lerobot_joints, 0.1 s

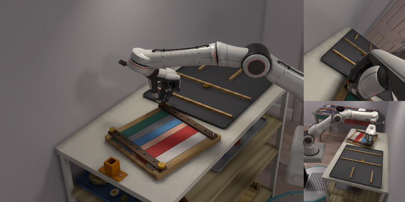R joints -14 51 46 -81 130 74, 729 32 73, 0 -4 -100, -31 -95 4, 9, tips 21 52 176, 34 81 178, 9 83 178, -14 57 94, -30 56 85. Torso joints 378. Base. Camera 140 1529 1132, 33 -77 -55, -93 -36 -4
{"j1.pos": -14.2, "j2.pos": 51.0, "j3.pos": 46.0, "j4.pos": -80.7, "j5.pos": 130.3, "j6.pos": 73.6, "grip.pos": 7, "thumb_x.pos": 21.5, "thumb_y.pos": 51.8, "thumb_z.pos": 176.4, "index_x.pos": 33.9, "index_y.pos": 81.2, "index_z.pos": 177.9, "middle_x.pos": 8.9, "middle_y.pos": 82.9, "middle_z.pos": 178.4, "ring_x.pos": -14.1, "ring_y.pos": 56.9, "ring_z.pos": 93.9, "little_x.pos": -29.9, "little_y.pos": 55.7, "little_z.pos": 84.7, "t1.pos": 378.4, "forward.pos": 0.0, "left.pos": 0.0, "turn_left.pos": 0.0}

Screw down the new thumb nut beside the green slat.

{"j1.pos": -14.2, "j2.pos": 50.7, "j3.pos": 46.1, "j4.pos": -80.6, "j5.pos": 130.6, "j6.pos": 73.3, "grip.pos": 10, "thumb_x.pos": 21.5, "thumb_y.pos": 52.1, "thumb_z.pos": 176.6, "index_x.pos": 34.1, "index_y.pos": 80.9, "index_z.pos": 178.1, "middle_x.pos": 9.7, "middle_y.pos": 90.4, "middle_z.pos": 182.8, "ring_x.pos": -14.3, "ring_y.pos": 57.0, "ring_z.pos": 93.5, "little_x.pos": -29.7, "little_y.pos": 55.8, "little_z.pos": 85.1, "t1.pos": 378.1, "forward.pos": 0.0, "left.pos": 0.1, "turn_left.pos": 0.0}
